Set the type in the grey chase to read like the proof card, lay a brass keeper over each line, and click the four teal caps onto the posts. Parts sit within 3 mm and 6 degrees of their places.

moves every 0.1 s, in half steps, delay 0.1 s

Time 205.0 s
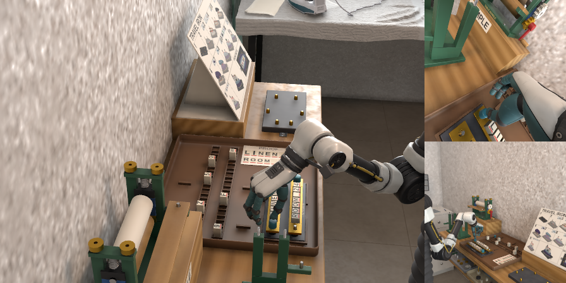C532 R529733537491599496408490462028t515525624i524568626m506568625r490540564l478539557e621728567

R502514499r500500502
R504520498l500500502
R502526499
R501530497l500500501
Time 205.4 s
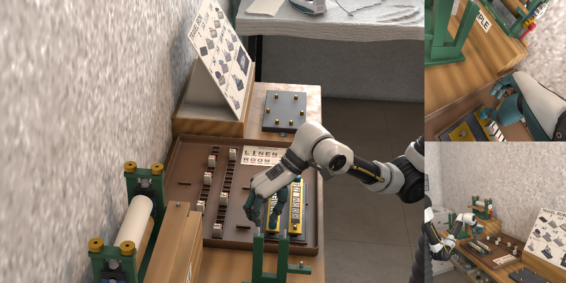C532 R529734537490599496408489462027t515527624i524568626m506568625r490540566l478539559e622728567

R499530498t499498501
R499530498t499497502
Rt499496502
hold
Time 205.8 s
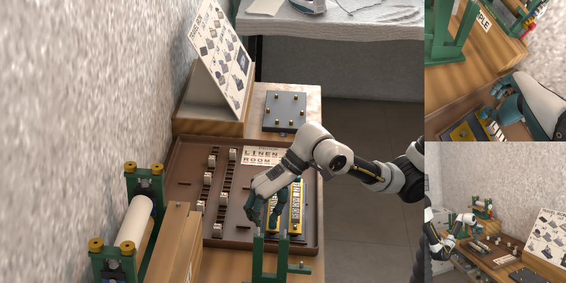C532 R529734537490599496408489462026t515528624i524568626m506568625r490540566l478539559e621728567

Rt499495502
R499534498
R499540498t499494502
R502544499
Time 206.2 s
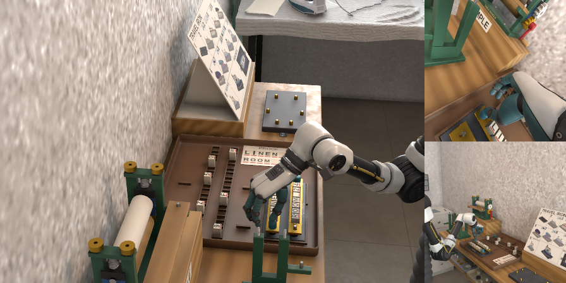C532 R529734537490599496408489463027t515526624i524568626m506568625r490540566l478539559e621728567

hold
Rt499494502
hold
hold
R499532498t499493502
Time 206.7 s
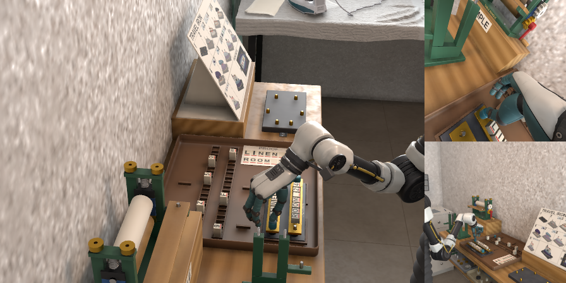C532 R529734537490599496408489462027t515527624i524568626m506568625r490540566l478539559e621728567

R502520499
R502508499
R502496499t499493501
R503482494503500496500
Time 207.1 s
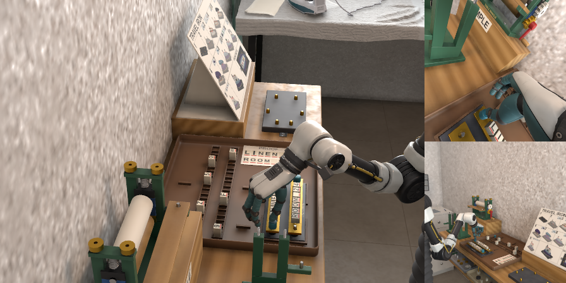C532 R528734537491600496408490462029t515525625i524568626m506568625r490540566l478539559e620728567

R502470486504500491500
R500470473505500488500t500501499
R498482470505500488500t501505499
R500492478t501505499
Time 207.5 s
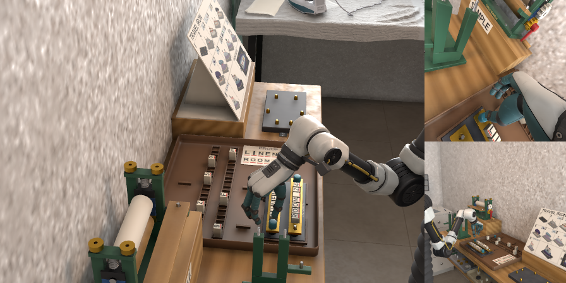C532 R528730533498600499407498462031t515522625i524568626m506568625r490540566l478539559e615725559

R502496490503500496500
R502498499
hold
hold
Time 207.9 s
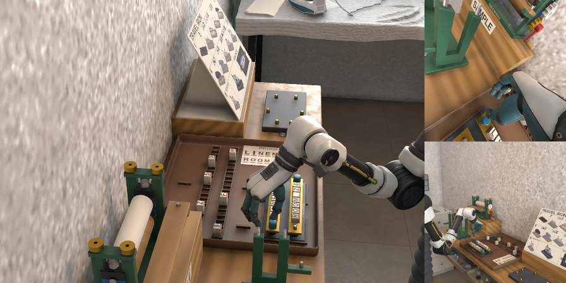C532 R528729532500600500407500462028t515525625i524568626m506568625r490540566l478539559e614724557

Rt500499500i499502500m500499500
Rt499491502i498511502m500491494
Rt500478502i497523502m499478477
Rt500471499i496531498m500478462
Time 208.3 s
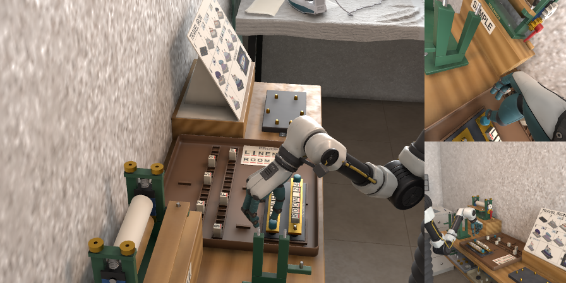C532 R528729532500600500407500462035t514519626i523576627m506561621r490540566l478539559e614724557

Rt501473496i495524496m500489462
Ri495513496m501499476
Ri496504498m501500489
Rm500499495
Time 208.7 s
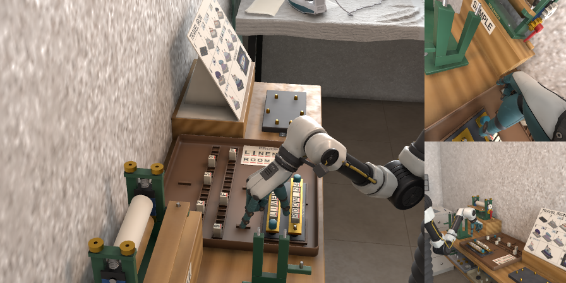C532 R528729532500600500407500462070t515489623i517604625m506545577r490540566l478539559e614724557

Rm500499498
hold
hold
R483498502496508502500t500517501i500489500
R463502506492520502500
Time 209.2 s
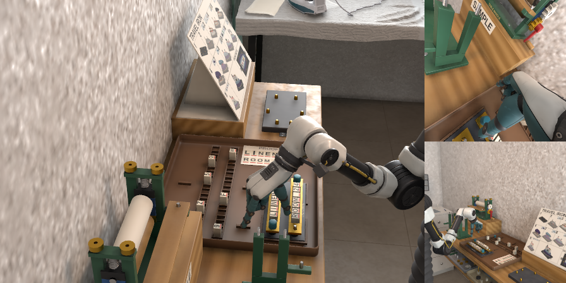C532 R528729532500600500407500463069t515488623i515601625m506544574r490540566l478539559e614724557

R448502509488530502500t500514501i500490500
R446504513484534504500t500513500i500490499
R449502511485536506500t500514500i500489500
R455502508485536506500t500513500i500489500
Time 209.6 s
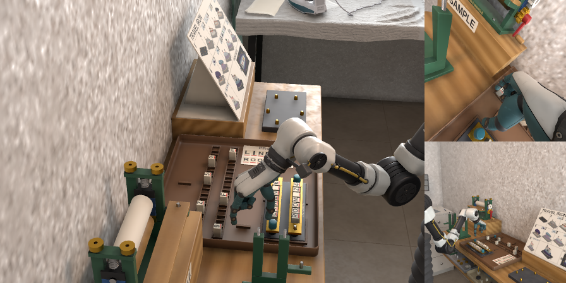C532 R519730534498600493402497479043t515507625i515587626m506544574r490540566l478539559e610723559

R458500506485538506500t500510500i500488500
R459502508484538504500t500509500i500489500
R461502507484538504500t500501499i500496499m500500499
R462502509484538504500t500501500i500497500m500499500
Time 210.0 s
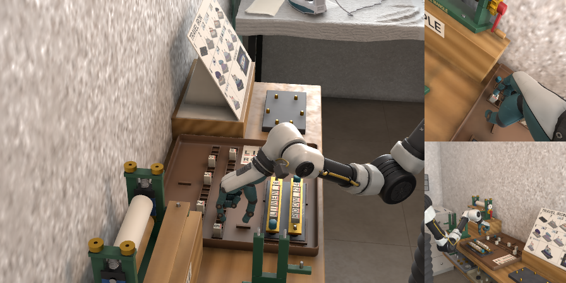C532 R509731535493598483400493505021t515522624i515572625m506544574r490540566l478539559e607721558

R461502507485538506500t500502499i500496499m500500499
R461502507485538506500t501510498i501489498m500500498r500500498l501501498
R463502506485536506500t500501500i500499500m500501500r500501500l501500500
R463502508484536504500t500505499i500495499m500500499r500500499l500500499
